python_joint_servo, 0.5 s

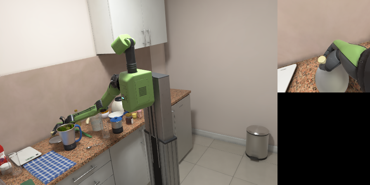R joints 12 45 53 -24 118, 536 -663 949, 78 -3 -63, -4 -100 0, 13, tips 15 27 124, 15 67 125, 6 44 68, -10 41 61. Torso joints 836. Base. Camera 672 1128 1703, -48 -83 -29, -84 52 -11
arm.servo_j([0.207, 0.794, 0.916, -0.416, 2.062])
arm.gripper.move(0.013)
arm.move_thumb(0.015, 0.027, 0.124)
arm.move_index(0.015, 0.067, 0.125)
arm.move_middle(0.006, 0.044, 0.068)
arm.move_ring(-0.010, 0.041, 0.061)
torso.move(0.836)
base.move(0.000, 0.000, 0.000)

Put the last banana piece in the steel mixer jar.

arm.servo_j([0.091, 0.921, 1.542, -1.344, 2.312])
arm.gripper.move(0.000)
arm.move_thumb(0.015, 0.031, 0.124)
arm.move_index(0.015, 0.063, 0.124)
arm.move_ring(-0.010, 0.041, 0.060)
